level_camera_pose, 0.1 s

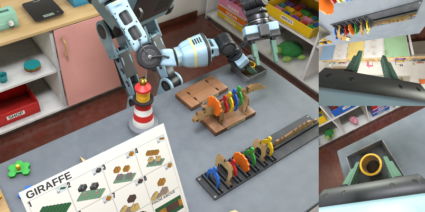R 411 1036 1326, 64 73 23, 33 1 -94, 60. L 372 778 1034, 21 69 -70, 98 -14 15, 50. Base. Camera 1064, 1 69 72, 100 -2 0
R603759581564573523533501406060 L593694509521569430598486515050 B500500500

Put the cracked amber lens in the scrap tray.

R600755581
